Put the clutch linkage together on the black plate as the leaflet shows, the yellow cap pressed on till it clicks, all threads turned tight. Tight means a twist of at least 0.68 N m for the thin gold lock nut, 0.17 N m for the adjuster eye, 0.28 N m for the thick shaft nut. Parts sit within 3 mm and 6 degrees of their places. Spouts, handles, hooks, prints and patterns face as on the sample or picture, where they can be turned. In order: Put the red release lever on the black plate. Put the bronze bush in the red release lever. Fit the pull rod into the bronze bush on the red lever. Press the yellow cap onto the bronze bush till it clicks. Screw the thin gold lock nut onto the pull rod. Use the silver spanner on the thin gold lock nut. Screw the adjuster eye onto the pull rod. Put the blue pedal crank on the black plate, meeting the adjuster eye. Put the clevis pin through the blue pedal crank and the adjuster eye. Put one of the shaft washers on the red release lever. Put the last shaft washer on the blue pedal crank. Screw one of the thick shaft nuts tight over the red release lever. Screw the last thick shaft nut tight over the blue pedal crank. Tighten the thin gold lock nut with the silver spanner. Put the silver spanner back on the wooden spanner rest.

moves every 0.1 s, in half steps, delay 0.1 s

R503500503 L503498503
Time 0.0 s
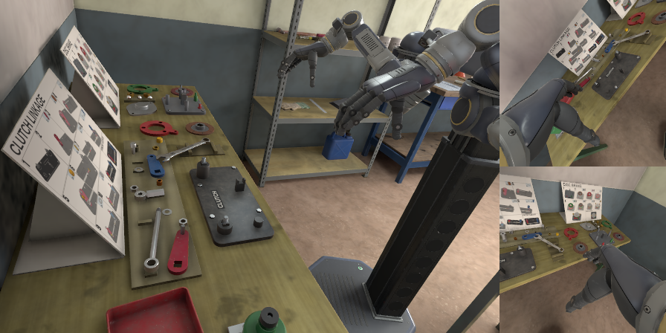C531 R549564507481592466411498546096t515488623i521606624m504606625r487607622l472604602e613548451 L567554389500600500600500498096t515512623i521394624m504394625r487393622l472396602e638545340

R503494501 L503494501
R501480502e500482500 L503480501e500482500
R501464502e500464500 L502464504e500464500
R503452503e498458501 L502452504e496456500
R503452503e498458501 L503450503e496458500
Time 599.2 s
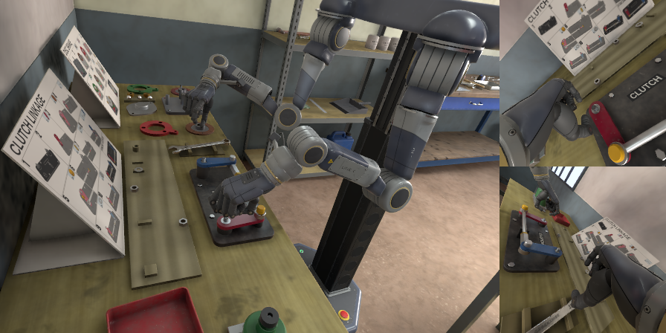C531 R471606475490592463476461411031t516513612i516575608m507544574r490540566l479539559e547595499 L508615385487599500597513520017t517476606i517431608m506457574r490460566l478461559e607601412

R460516460512502497500t499502499i500499499 L532478467502534516500
R461516462510502498500t500504499i501496499m500500499r500501498l500500499e469478476 L532478467502534516500
R461518462510502498500t500503499i500498500m500500501r500501500l500500501 L532478467502534516500e504496472
R460518460510502498500t501504499l500500501 L530478468502534516500
R461518462510502498500t500501499i500499500m500500501l500500501 L531478466502534514500
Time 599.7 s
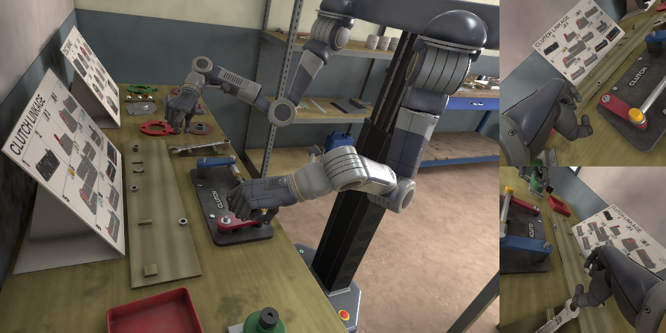C531 R460611464493596473474472408021t516521607i517570607m507544574r490540566l479539559e539589494 L516609376473596508595528489017t517476606i517431608m506457574r490460566l478461559e609601408

R461518462510502498500t500505498i501494498m500500498r500500498l500500498 L532478467503534514500
R461518462512502497500t500500499i500499500m500500499r500499500l500500499 L530478468504534516500
R461518462512502497500t500504499i500496499m500500498r500500498l500500498 L530476468502534516500
R461518462510502498500t500499501i499504501m500500501r500500501l500500501 L529478471502532514500
R461518462510502498500 L524482475503528512500
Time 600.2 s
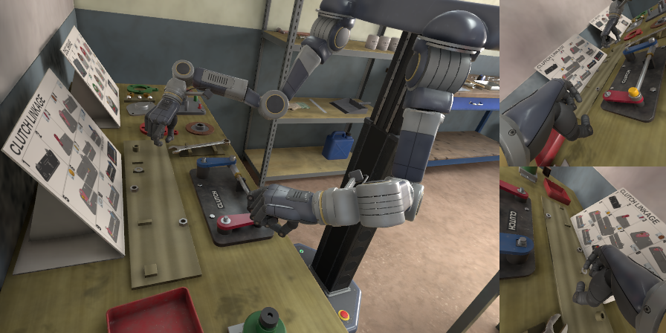C531 R449617453496599483472483405016t516524605i517567606m507544573r490540565l478539558e529581490 L524603367463591520582542461017t517476606i517431608m506457574r490460566l478461560e608597396

R461518464510502498500 L518486482501520508500
R461520464511502500500i500501501 L511490489500512506500
R466520469509500501500 L506496498
R472520475506500500500 L503498503500502500500
R480516482504502498500
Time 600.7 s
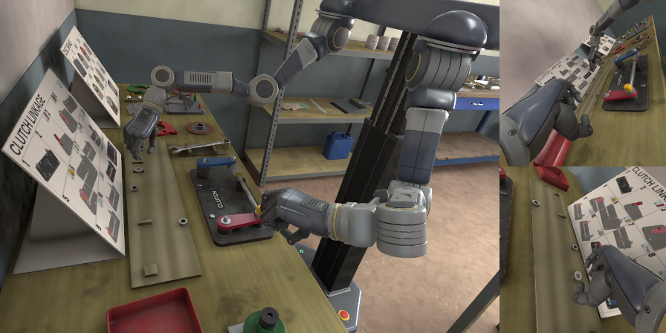C531 R438623443498600493471493404019t516523606i517571608m507544574r490540566l478539560e517569490 L527601364461588526573547451017t517476606i517431608m506457574r490460566l478461560e607595391

R489508489504502498500
R497502497 L501498502
hold
hold
hold
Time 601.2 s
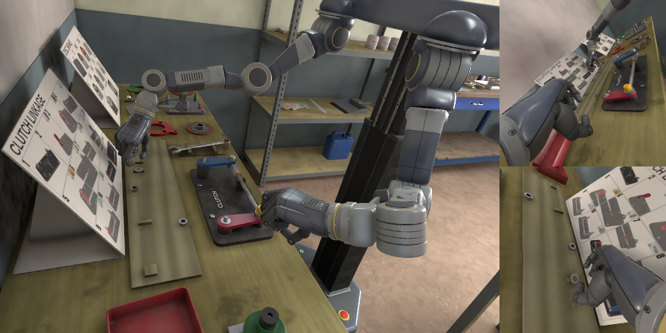C531 R436625441499600495470495405019t516523606i517570608m507544574r490540566l478539560e514566490 L527600364461588526573547451017t517476606i517431608m506457574r490460566l478461560e607595391

hold
hold
R503498503 L502500504
L502500506
hold
R503498503
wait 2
R503506503
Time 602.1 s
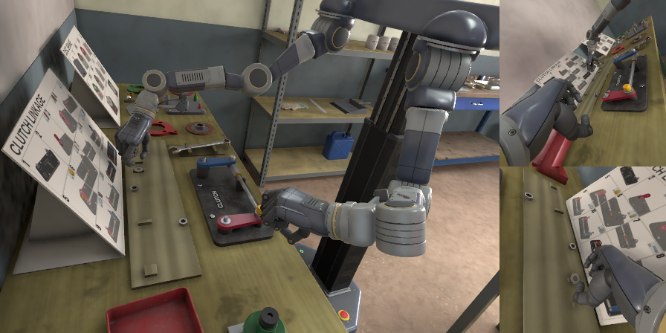C531 R436625441499600495470495405019t516523606i517570608m507544574r490540566l478539560e515566490 L527601364461588526573547451017t517476606i517431608m506457574r490460566l478461560e607595391

R503516503
R502522504
R502524504
R502520506
R503514503
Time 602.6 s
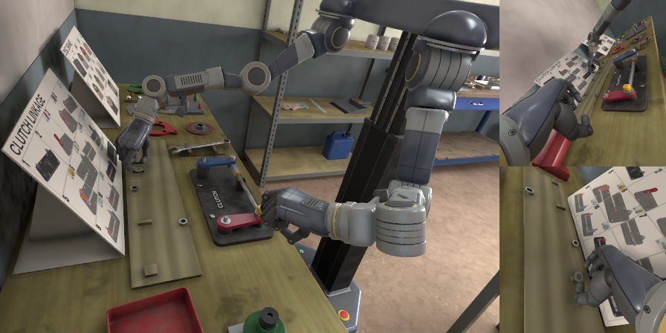C531 R436631441499600495470495405019t516523606i517570608m507544574r490540566l478539560e513565492 L527601364461588526573547451017t517476606i517431608m506457574r490460566l478461560e607595391

L501498502
hold
hold
hold
Rt501504500i500496500
Rt501505500i500495500
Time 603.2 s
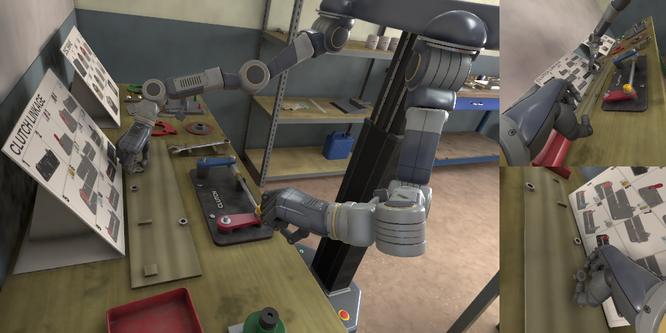C531 R436632441499600495470495405019t516523606i517570608m507544574r490540566l478539560e513565492 L527601364461588526573547451017t517476606i517431608m506457574r490460566l478461560e607595391

Ri501495500
Ri501495500
Ri500495500
Rt500501500i500495500
Rt500503500i500495500
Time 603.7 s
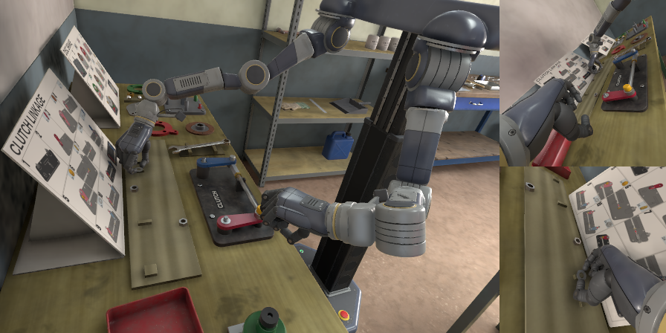C531 R436632441499600495470495405010t517528606i518563608m507544574r490540566l478539560e513565492 L527601364461588526573547451017t517476606i517431608m506457574r490460566l478461560e607595391

Rt500499500i500499499
Rt500502499i500498498m500500499r500500499l501500499
Rt500503498i501497497m500500497r500500497l501500497
Ri501496498
Rt500503499m500500497r500500497
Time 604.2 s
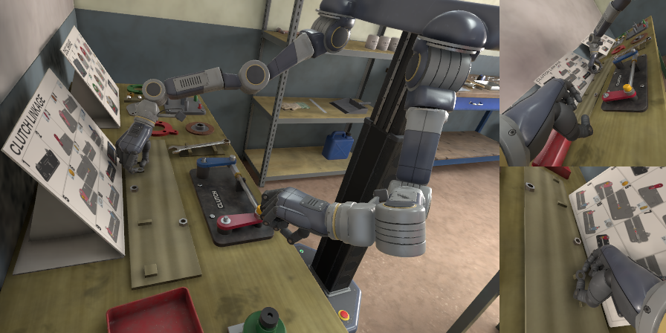C531 R436632441499600495470495405009t517529606i518561608m507544573r490540565l479539559e513565492 L527601364461588526573547451017t517476606i517431608m506457574r490460566l478461560e607595391

Rm500500497r500500497l500500498
Rm500500497l500500498
Rm500500497r500500497l500501498
Rm500500497r500500497l501501498
hold
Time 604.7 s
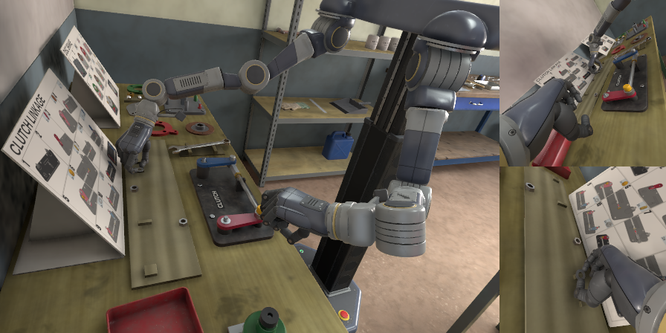C531 R436632441499600495470495405008t518530607i518562608m507544568r490540560l479540555e513565492 L527601364461588526573547451017t517476606i517431608m506457574r490460566l478461560e607595391

Rm500500497r500501498l500501498
hold
hold
R503496503m500501500r499501499
R503494503
R505488502
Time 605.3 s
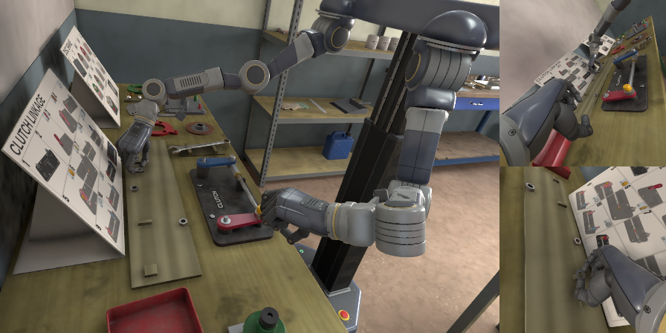C531 R436631441499600495470495405009t518530607i518562608m507545565r490541558l478541552e513565492 L527601364461588526573547451017t517476606i517431608m506457574r490460566l478461560e607595391

R505480502501502502500
R510466503500506500500
R512452504500512500500
R519436503500518500500
R528426504500522500500e544528471
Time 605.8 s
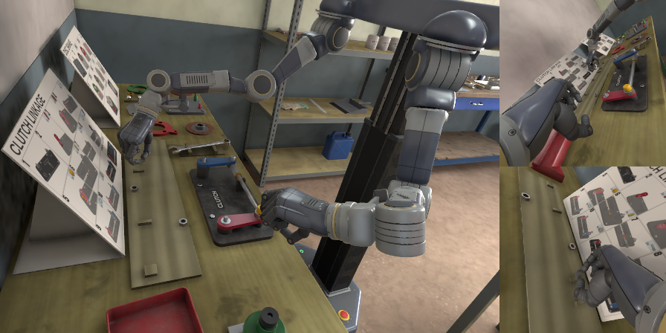C531 R438621442498600496462495408009t518530607i518562608m507545565r490541557l478541552e521572488 L527601364461588526573547451017t517476606i517431608m506457574r490460566l478461560e607595391

R539432506500524500500
R551446507500526500500
R566466508499526498500
R577482509499526498500
R586494510500528500500
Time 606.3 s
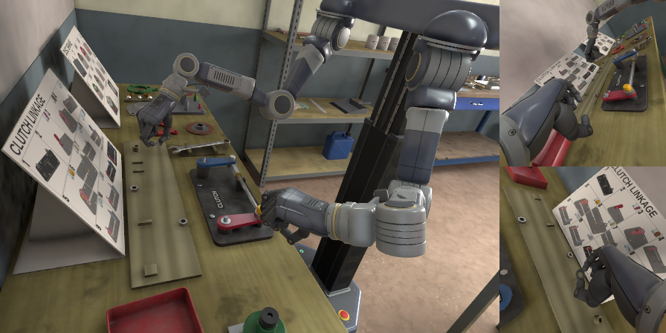C531 R454608443497600496441495419009t518530607i518562608m507545565r490541557l478541552e539584484 L527601364461588526573547451017t517476606i517431608m506457574r490460566l478461560e607595391

R589498511500528500500
R589504511501526497500
R584510511501526497500
R575518510500524500500
R562522509500520500500
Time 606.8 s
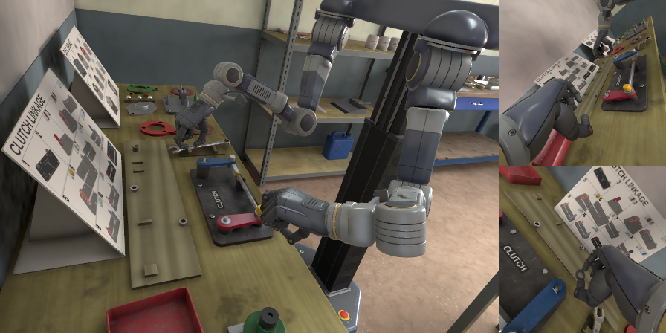C531 R475610445496600497424495435009t518530607i518562608m507545565r490541557l478541552e556594491 L527601364461588526573547451017t517476606i517431608m506457574r490460566l478461560e607595391

R542522507499514498500
R523518504499510498500
R510510503
hold
R501500502
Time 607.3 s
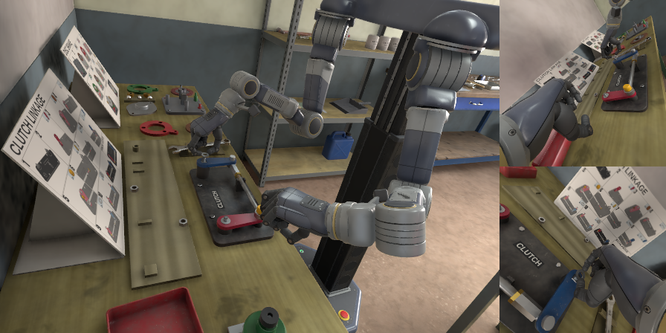C531 R483614446496600497418495443009t518530607i518562608m507545565r490541557l478541552e565599499 L527601364461588526573547451017t517476606i517431608m506457574r490460566l478461560e607595391

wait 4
R501500502
hold
R502500504
hold
hold
R499502503
R498506505501500497500
R498510505e501498493
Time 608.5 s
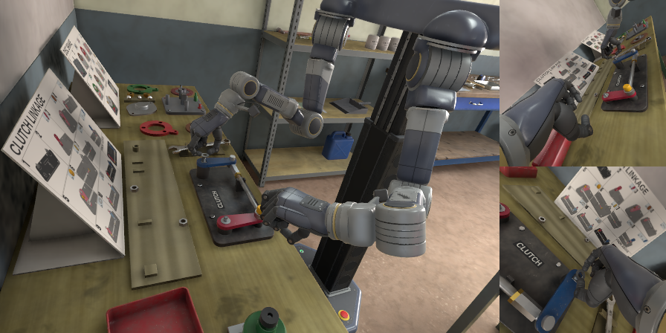C531 R483615446497600497418496443009t518530607i518562608m507545565r490541557l478541552e565599499 L527601364461588526573547451017t517476606i517431608m506457574r490460566l478461560e607595391

R500512504e505500496
R502508504t499503497i500495499r500501500
R502506504
hold
hold
